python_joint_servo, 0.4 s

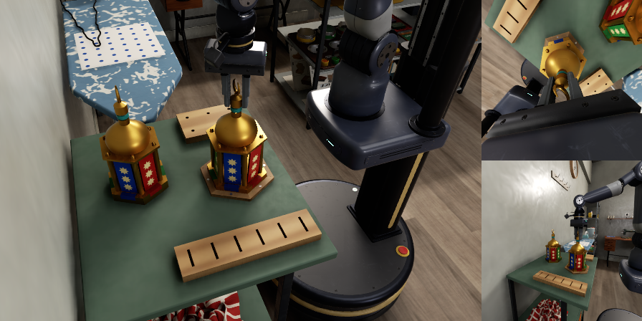R joints -16 19 88 1 73 133, 446 114 217, 0 1 -100, 89 -46 -1, 25. Torso joints 480. Base. Camera 671 752 683, -25 -68 -68, -94 34 0
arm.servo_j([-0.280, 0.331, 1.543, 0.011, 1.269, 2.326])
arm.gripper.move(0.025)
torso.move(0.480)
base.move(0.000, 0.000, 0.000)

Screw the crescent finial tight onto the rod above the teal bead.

arm.servo_j([-0.280, 0.332, 1.541, 0.011, 1.271, 2.327])
arm.gripper.move(0.041)
